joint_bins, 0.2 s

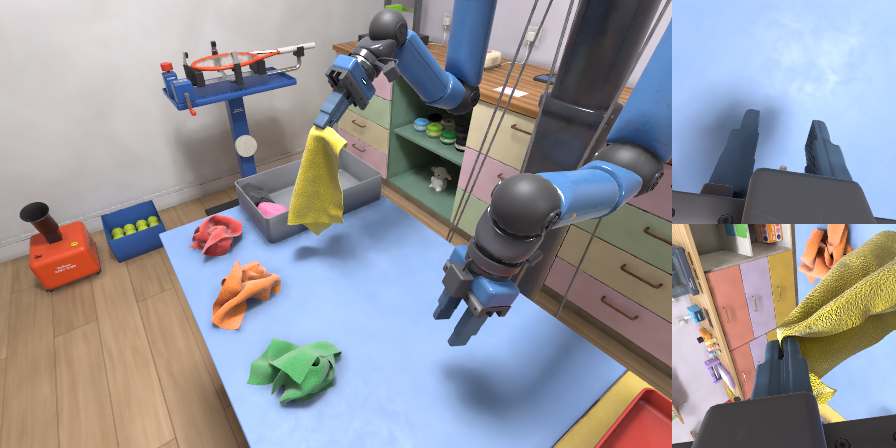R joints -2 -9 140 5 -80 85, 497 -182 323, 78 11 -62, -61 -9 -79, 2. L joints 1 5 103 5 -94 -20, 519 202 131, 25 -9 -97, -34 -94 0, 39. Torso joints 777. Base. Camera 850 402 607, -42 -66 -62, -83 56 -3

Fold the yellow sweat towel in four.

127 128 128 127 128 129 0 128 126 132 129 128 120 107 128 128 128 128
